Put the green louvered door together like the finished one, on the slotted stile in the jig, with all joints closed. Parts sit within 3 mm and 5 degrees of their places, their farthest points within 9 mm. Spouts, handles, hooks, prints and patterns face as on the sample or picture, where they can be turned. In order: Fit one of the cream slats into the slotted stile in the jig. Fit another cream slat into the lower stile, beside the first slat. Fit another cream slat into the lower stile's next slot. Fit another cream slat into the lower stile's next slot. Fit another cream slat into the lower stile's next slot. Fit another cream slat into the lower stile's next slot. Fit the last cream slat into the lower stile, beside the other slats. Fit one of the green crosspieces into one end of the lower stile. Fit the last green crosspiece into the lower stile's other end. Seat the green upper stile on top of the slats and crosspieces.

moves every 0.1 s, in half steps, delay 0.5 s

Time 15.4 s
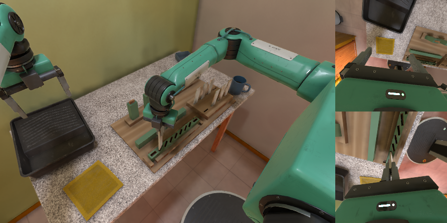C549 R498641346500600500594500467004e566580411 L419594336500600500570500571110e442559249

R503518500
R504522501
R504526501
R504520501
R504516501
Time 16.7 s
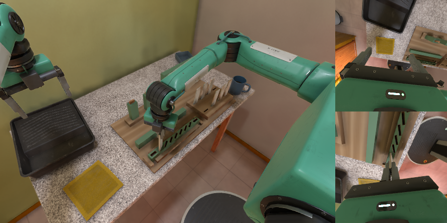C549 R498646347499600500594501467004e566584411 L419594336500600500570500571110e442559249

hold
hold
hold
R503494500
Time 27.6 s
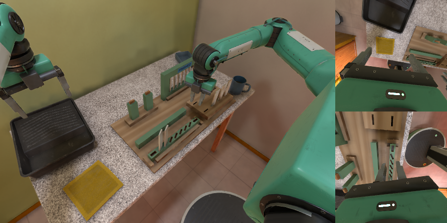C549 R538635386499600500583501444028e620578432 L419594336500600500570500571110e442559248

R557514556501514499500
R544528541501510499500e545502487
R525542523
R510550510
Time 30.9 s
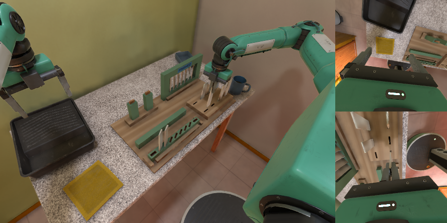C549 R556638405500600500575500434004e646579430 L419594336500600500570500571110e442560249

R431500430501484501500e392498481
R431500430499484501500e399500476
R433500429499484501500
R437500433500484500500
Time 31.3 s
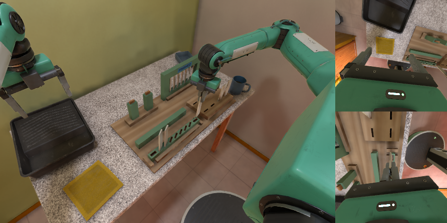C549 R541638389500600500583500444004e623580432 L419594336500600500570500571110e442560249

R443500438500484500500
R453504451499488501500
R468512467500492503500
R484512482
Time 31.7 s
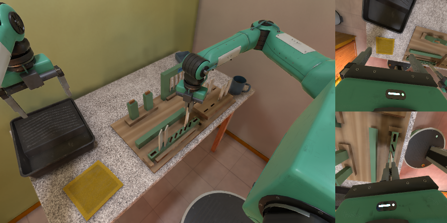C549 R525639373500600500589500455004e600579428 L419594336500600500570500571110e442560249

hold
hold
hold
hold
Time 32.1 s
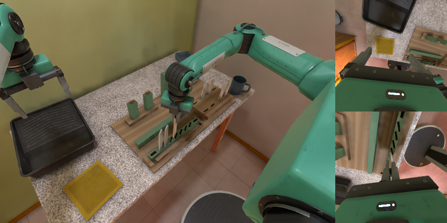C549 R512639360501600500594499465004e582580421 L419594336500600500570500571110e442559249

hold
hold
R504498501
hold
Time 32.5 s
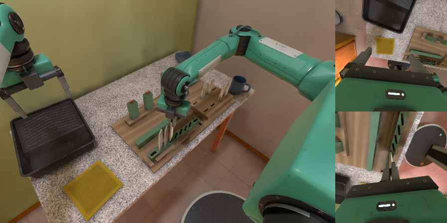C549 R510641357500600500594500467004e579581419 L419594336500600500570500571110e442559249

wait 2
R503504500
R503510500
R501512499
R501512499
R503516500
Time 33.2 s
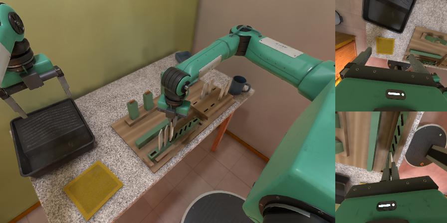C549 R510641358500600500594500467004e579581420 L419594336500600500570500571110e442559249

R504520501
R504522501
R504520501
R503518500
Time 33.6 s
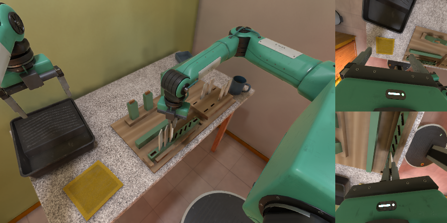C549 R510643358500600500594500467004e579582419 L419594336500600500570500571110e442559249

hold
hold
R504510501
R504502501500500500512
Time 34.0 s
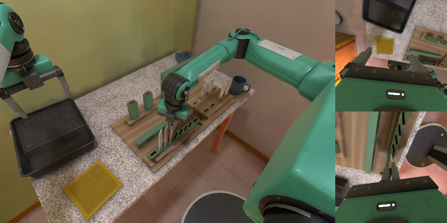C549 R510646358499600500594501467004e579584419 L419594336500600500570500571110e442559249

R504500501
hold
hold
R501492499
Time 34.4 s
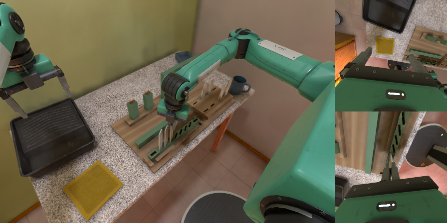C549 R510646358499600500594500467004e579585419 L419594336500600500570500571110e442560249

R501468499
R503442503500500500512
R513436518500502500500
R527446536500506500500
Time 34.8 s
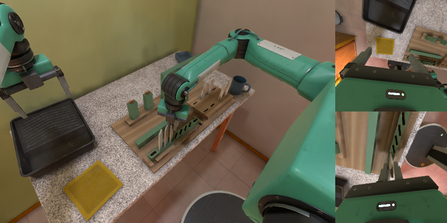C549 R510647358500600500594500467016e580585420 L419594336500600500570500571110e442560249

R542470561500512500500
R555494582500516500500
R561502590500518500500e593496532
R561504590499518499500
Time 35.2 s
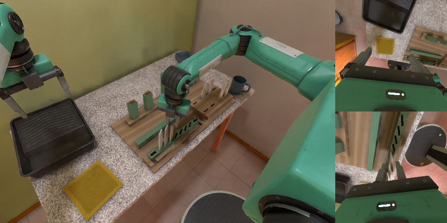C549 R510638358499600500594500467028e580581420 L419594336500600500570500571110e442559249

R558504590500518500500
R558504590500516500500
R559504589501516499500
R559504589501518499500
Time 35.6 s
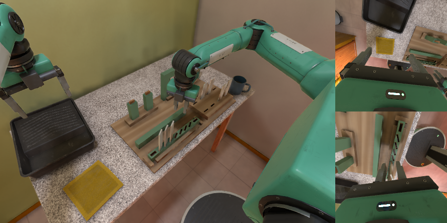C549 R520633373499600500591501457028e593578426 L419594336500600500570500571110e442559249

R558504590500518500500
R557502589500516500500e576498498
R558504587501516499500e571496495
R555506585501518499500e563502494
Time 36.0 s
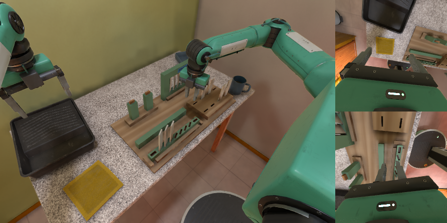C549 R532635393499600499584500446028e615578431 L419594336500600500570500571110e442560249

R548514575500516500500e554508493
R539524558501512501500e539508493
R525540535
R512552514500502500500
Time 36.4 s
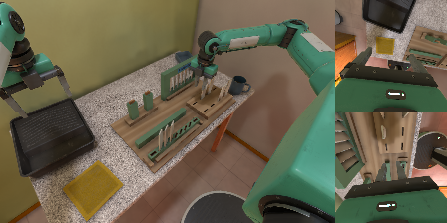C549 R544635411500600499577500436028e635579432 L419594336500600500570500571110e442560249

R503552503
R499542499
R500522497
hold
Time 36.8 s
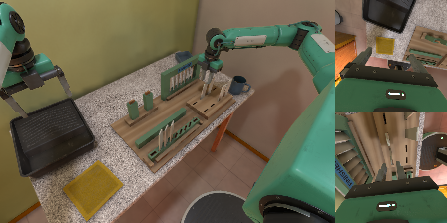C549 R555640429499600500569500428028e648580430 L419594336500600500570500571110e442560249

R501498499
hold
hold
hold
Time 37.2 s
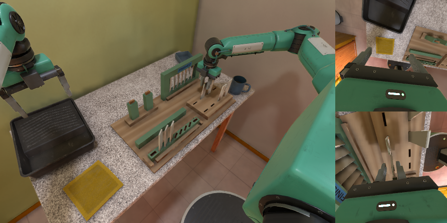C549 R555651430500600499569500427028e649584430 L419594336500600500570500571110e442560249

R500498497
R498498496
hold
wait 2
R501498499500500500472
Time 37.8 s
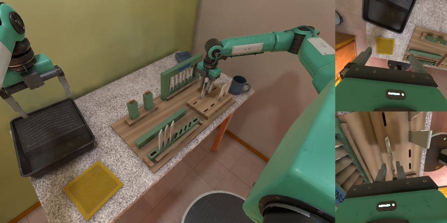C549 R555651430499600499569500427028e649584430 L419594336500600500570500571110e442560249

hold
hold
hold
hold
hold
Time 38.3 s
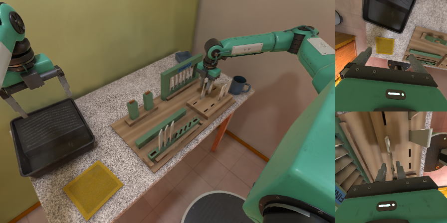C549 R555651430499600499569500427028e648584430 L419594336500600500570500571110e442560249

R501482499
R501452499
R495438487500498500500
R485442467501492499500
R470458444501486499500
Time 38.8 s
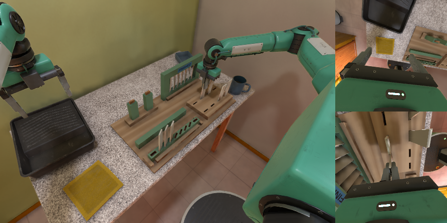C549 R555651430500600499569500427004e648584430 L419594336500600500570500571110e442560249

R457482424500482500500e444488510
R451496412499478501500
R450500407499476501500
R450500407500478500500
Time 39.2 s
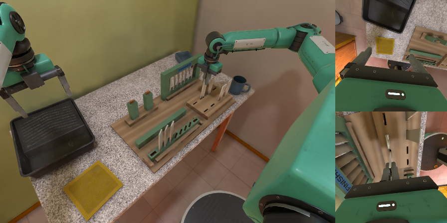C549 R554641428499600500570500428004e648582430 L419594336500600500570500571110e442560249

R449500408500478500500
R449500408499476501500
R449500408499476501500e409500492
R449500408500478500500
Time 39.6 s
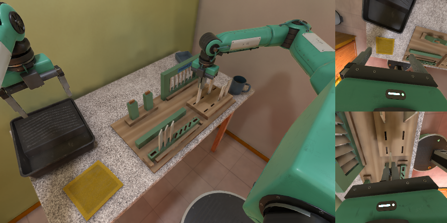C549 R544638411500600500580500440004e638579432 L419594336500600500570500571110e442560249

R449500408500480500500
R449500414499486501500
R451500421499494501500
R461506436
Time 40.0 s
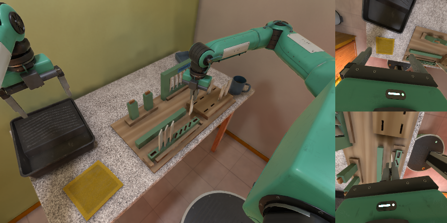C549 R533638391500600499589500455004e619580432 L419594336500600500570500571110e442560249

R473514456
R487512476
R497506492
hold
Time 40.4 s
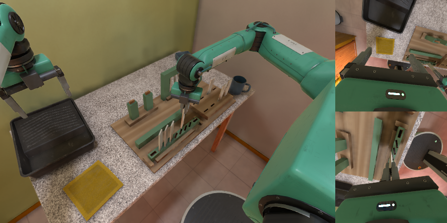C549 R522639373500600499594500466004e598580428 L419594336500600500570500571110e442560249

hold
hold
hold
hold
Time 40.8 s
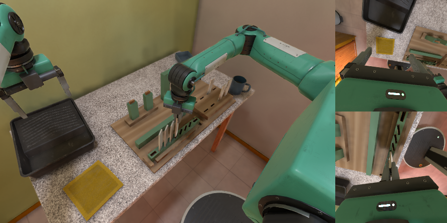C549 R515641363500600499594500467004e587582423 L419594336500600500570500571110e442560249

R504498501
hold
R504498501
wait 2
R501502499
R501506499
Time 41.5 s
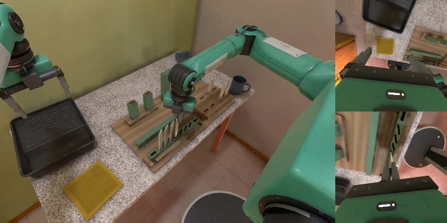C549 R515641363500600499594500466004e587583423 L419594336500600500570500571110e442560249

R501510499
R501512501
R503516500
R503522500
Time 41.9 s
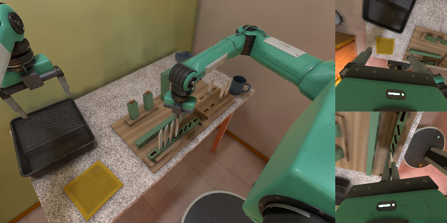C549 R516641363500600499594500466004e587583423 L419594336500600500570500571110e442560249

R503524500
R503522500
R503516500
R503516500500500500500
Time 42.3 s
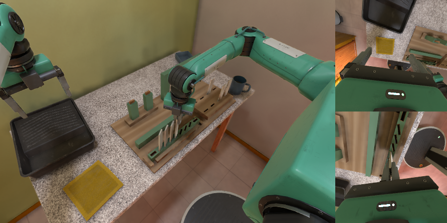C549 R515644363500600499594500467004e587584423 L419594336500600500570500571110e442560249

hold
hold
R503508500e501500501
R503502500500500500512e501496501
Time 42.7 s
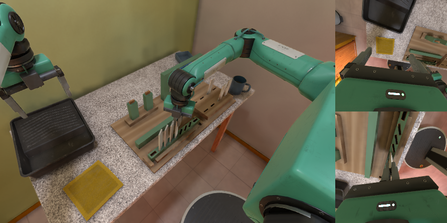C549 R515646363500600499594500467004e587585423 L419594336500600500570500571110e442560249

R503500500e501498501
hold
hold
R503492500
